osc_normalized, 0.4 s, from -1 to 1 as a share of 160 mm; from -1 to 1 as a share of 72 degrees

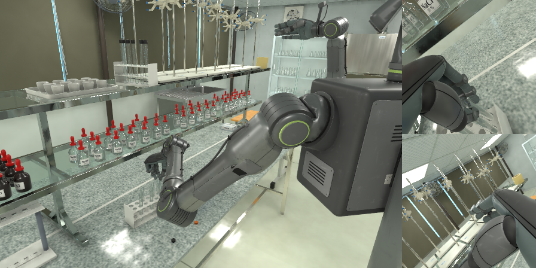R 725 8 860, 44 87 -24, 89 -38 25, 114, tips 18 -13 147, 25 124 148, 5 125 149, -15 125 145, -33 123 122. L 653 577 183, 9 6 -99, -70 -71 -11, 4, tips 18 -40 148, 29 -61 148, 7 -62 148, -12 -51 67, -26 -50 61. Camera -455 572 793, 93 -17 -33, -17 -99 2

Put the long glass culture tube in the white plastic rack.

[-0.003, -0.002, 0.001, 0.000, 0.000, 0.000, -1.00, 0.000, 0.000, 0.000, 0.000, 0.000, 0.000, 0.000, 0.000, 0.000, 0.000, 0.000, 0.000, 0.000, 0.000, 0.000, -0.001, -0.002, 0.002, 0.000, 0.000, 0.000, 0.90, -0.006, 0.059, 0.014, 0.013, -0.040, 0.009, 0.002, -0.024, 0.008, 0.000, 0.000, 0.000, 0.000, 0.000, 0.000]
